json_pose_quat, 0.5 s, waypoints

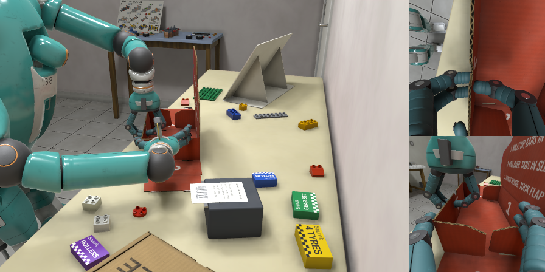R 464 -109 77, 1 99 -13, 99 1 15, 126, tips 0 -75 145, 12 74 147, -12 69 148. L 414 -33 41, 3 -1 -100, 100 0 3, 0, tips 0 3 125, 12 -13 129, -12 -13 129. Base. Camera 505 -1075 498, 7 91 -40, 100 -7 1
{"right": {"position": [0.464, -0.109, 0.077], "rotation": [0.428, -0.493, -0.566, -0.503], "gripper": 0.126, "thumb": [0.000, -0.075, 0.145], "index": [0.012, 0.074, 0.147], "middle": [-0.012, 0.069, 0.148]}, "left": {"position": [0.414, -0.033, 0.041], "rotation": [0.015, 0.707, 0.707, 0.009], "gripper": 0.000, "thumb": [0.000, 0.003, 0.125], "index": [0.012, -0.013, 0.129], "middle": [-0.012, -0.013, 0.129]}, "base": [0.000, 0.000, 0.000]}

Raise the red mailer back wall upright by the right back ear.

{"right": {"position": [0.464, -0.108, 0.066], "rotation": [0.418, -0.497, -0.566, -0.508], "middle": [-0.012, 0.072, 0.147]}, "left": {"position": [0.414, -0.032, 0.036], "rotation": [0.013, 0.706, 0.708, 0.008], "thumb": [0.000, -0.004, 0.120], "index": [0.012, -0.003, 0.124], "middle": [-0.012, -0.002, 0.124]}}
